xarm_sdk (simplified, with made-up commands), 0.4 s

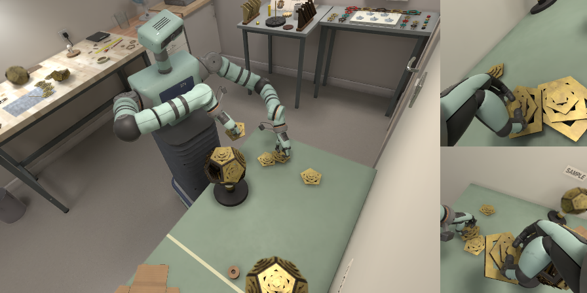R 472 42 236, -12 36 -92, 97 -13 -18, 8, tips 14 24 90, 15 53 91, 5 37 56. L 577 207 20, -4 -21 -98, -99 14 1, 8, tips 14 -24 91, 15 -52 92, 6 -37 57. Base. Camera 1068 -371 927, -60 33 -73, 62 77 -16
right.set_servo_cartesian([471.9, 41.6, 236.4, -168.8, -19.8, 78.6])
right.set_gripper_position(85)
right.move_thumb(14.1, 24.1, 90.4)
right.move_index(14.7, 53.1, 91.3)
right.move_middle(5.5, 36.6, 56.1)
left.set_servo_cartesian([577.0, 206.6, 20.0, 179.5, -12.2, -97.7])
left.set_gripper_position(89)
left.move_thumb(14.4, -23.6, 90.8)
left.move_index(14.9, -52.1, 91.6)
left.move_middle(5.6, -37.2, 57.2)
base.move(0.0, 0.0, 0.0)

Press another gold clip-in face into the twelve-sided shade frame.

right.set_servo_cartesian([481.1, 14.2, 271.3, -167.5, -22.0, 77.1])
right.set_gripper_position(45)
right.move_thumb(14.1, 26.6, 89.4)
right.move_index(14.7, 50.2, 90.2)
right.move_middle(5.4, 36.6, 56.7)
left.set_servo_cartesian([576.4, 203.8, 43.0, 178.2, -14.0, -96.5])
left.set_gripper_position(48)
left.move_thumb(14.5, -26.2, 89.7)
left.move_index(15.3, -48.9, 90.6)
left.move_middle(5.6, -37.1, 56.9)
base.move(0.1, 0.2, 0.0)
